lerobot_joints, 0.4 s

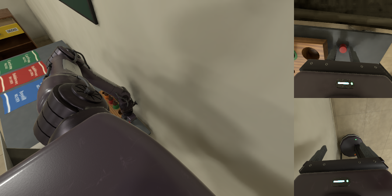R joints 40 130 -85 134 -44 -1 5, 155 -466 251, 0 0 -100, -100 0 0, 110. L joints 39 77 -97 98 -34 -17 103, 261 410 20, 0 0 -100, 1 -100 0, 38. Torso joints 902. Base. Head 48 54. Camera 102 54 804, 40 44 -81, 74 -67 0
{"right_j1.pos": 40.5, "right_j2.pos": 130.5, "right_j3.pos": -85.2, "right_j4.pos": 134.3, "right_j5.pos": -44.1, "right_j6.pos": -0.7, "right_j7.pos": 5.1, "right_grip.pos": 100, "left_j1.pos": 38.9, "left_j2.pos": 77.2, "left_j3.pos": -97.1, "left_j4.pos": 98.0, "left_j5.pos": -33.6, "left_j6.pos": -16.7, "left_j7.pos": 103.1, "left_grip.pos": 34, "t1.pos": 902.0, "forward.pos": 0.0, "left.pos": 0.0, "turn_left.pos": 0.0, "pan.pos": 47.6, "tilt.pos": 53.9}

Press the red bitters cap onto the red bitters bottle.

{"right_j1.pos": 40.5, "right_j2.pos": 130.5, "right_j3.pos": -85.2, "right_j4.pos": 134.3, "right_j5.pos": -44.1, "right_j6.pos": -0.7, "right_j7.pos": 5.1, "right_grip.pos": 100, "left_j1.pos": 38.7, "left_j2.pos": 76.7, "left_j3.pos": -97.2, "left_j4.pos": 97.4, "left_j5.pos": -33.2, "left_j6.pos": -16.6, "left_j7.pos": 102.9, "left_grip.pos": 0, "t1.pos": 902.0, "forward.pos": 0.0, "left.pos": 0.0, "turn_left.pos": 0.0, "pan.pos": 47.6, "tilt.pos": 53.9}
